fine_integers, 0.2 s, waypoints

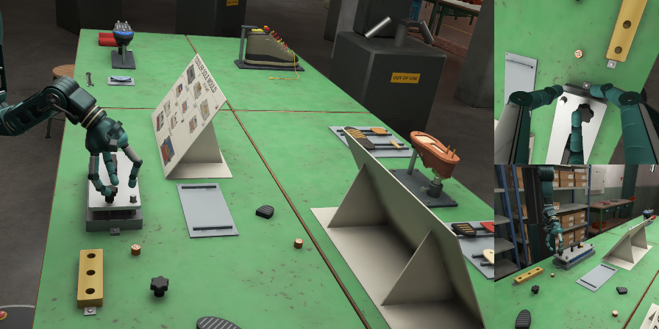R 415 -107 146, 26 -8 -96, -96 2 -26, 50, tips 0 -33 152, 29 17 152, -29 17 153. Base. Camera 676 -1148 746, 4 90 -44, 99 2 11
41544,-10676,14623,-20756,21483,-3648,4999,0,-3333,15246,2904,1676,15218,-2860,1651,15265,0,0,0

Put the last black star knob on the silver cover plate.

43170,-12767,15392,-20138,20775,-5854,4985,0,-3303,15275,2985,1677,15245,-2858,1634,15270,1,0,-1
